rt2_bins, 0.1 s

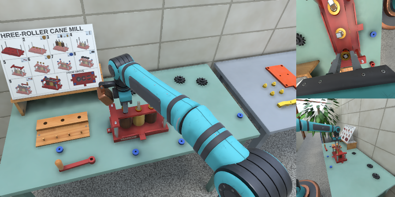R 662 -60 156, 0 0 -100, -91 42 0, 29. Camera 127 289 869, 51 -47 -72, -65 -76 4

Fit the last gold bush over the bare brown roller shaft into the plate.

0 128 128 126 128 128 128 211
